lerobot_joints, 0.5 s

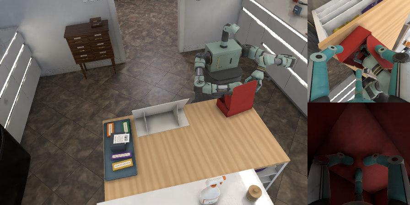R joints 89 27 -85 99 -129 117 100, 500 -102 -3, 1 0 -100, -39 92 0, 26, tips 0 -22 128, 18 10 128, -17 10 128. L joints 92 42 -67 128 -123 92 65, 455 65 139, 39 -49 -78, 92 16 35, 87, tips 0 53 147, 44 -26 147, -44 -25 146. Torso joints 245. Base. Camera 1558 -894 1370, -69 9 -72, 21 97 -8
{"right_j1.pos": 89.5, "right_j2.pos": 27.1, "right_j3.pos": -84.6, "right_j4.pos": 98.7, "right_j5.pos": -129.4, "right_j6.pos": 116.5, "right_j7.pos": 100.0, "right_grip.pos": 18, "right_thumb_x.pos": 0.0, "right_thumb_y.pos": -22.4, "right_thumb_z.pos": 127.9, "right_index_x.pos": 17.6, "right_index_y.pos": 9.8, "right_index_z.pos": 127.5, "right_middle_x.pos": -17.4, "right_middle_y.pos": 9.9, "right_middle_z.pos": 127.9, "left_j1.pos": 92.3, "left_j2.pos": 42.0, "left_j3.pos": -67.4, "left_j4.pos": 128.4, "left_j5.pos": -123.5, "left_j6.pos": 91.5, "left_j7.pos": 65.0, "left_grip.pos": 61, "left_thumb_x.pos": 0.0, "left_thumb_y.pos": 52.7, "left_thumb_z.pos": 147.1, "left_index_x.pos": 44.0, "left_index_y.pos": -25.7, "left_index_z.pos": 146.9, "left_middle_x.pos": -43.9, "left_middle_y.pos": -25.2, "left_middle_z.pos": 146.3, "t1.pos": 244.6, "forward.pos": 0.0, "left.pos": 0.0, "turn_left.pos": 0.0}

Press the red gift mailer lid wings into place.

{"right_j1.pos": 88.3, "right_j2.pos": 27.0, "right_j3.pos": -84.9, "right_j4.pos": 98.5, "right_j5.pos": -129.5, "right_j6.pos": 115.9, "right_j7.pos": 100.0, "right_grip.pos": 27, "right_thumb_x.pos": 0.0, "right_thumb_y.pos": -27.1, "right_thumb_z.pos": 132.7, "right_index_x.pos": 23.5, "right_index_y.pos": 13.9, "right_index_z.pos": 132.5, "right_middle_x.pos": -23.9, "right_middle_y.pos": 13.7, "right_middle_z.pos": 132.8, "left_j1.pos": 103.3, "left_j2.pos": 32.3, "left_j3.pos": -79.2, "left_j4.pos": 128.1, "left_j5.pos": -129.5, "left_j6.pos": 99.3, "left_j7.pos": 53.0, "left_grip.pos": 59, "left_thumb_x.pos": 0.0, "left_thumb_y.pos": 48.6, "left_thumb_z.pos": 146.1, "left_index_x.pos": 44.3, "left_index_y.pos": -25.9, "left_index_z.pos": 146.9, "left_middle_x.pos": -44.0, "left_middle_y.pos": -25.2, "left_middle_z.pos": 146.2, "t1.pos": 244.2, "forward.pos": 0.0, "left.pos": -0.1, "turn_left.pos": 0.0}
